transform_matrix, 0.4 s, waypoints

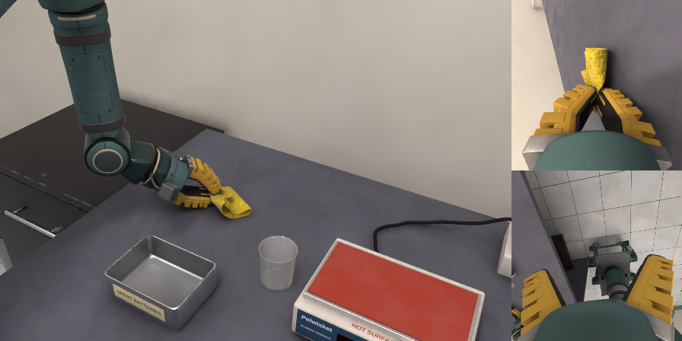R 529 76 262, 0 0 -100, 0 -100 0, 87. L 118 668 27, 57 59 -57, -40 -41 -82, 1. Camera 530 104 537, -41 73 -56, 87 50 2
right matrix: 1.000 0.000 0.000 0.529 0.000 -1.000 0.000 0.076 0.000 0.000 -1.000 0.262; gripper: 0.087
left matrix: 0.715 -0.402 0.573 0.118 -0.700 -0.410 0.586 0.668 -0.001 -0.819 -0.574 0.027; gripper: 0.001

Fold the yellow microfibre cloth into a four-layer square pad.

left matrix: 0.715 -0.402 0.573 0.116 -0.700 -0.408 0.586 0.665 -0.002 -0.820 -0.573 0.036; gripper: 0.031
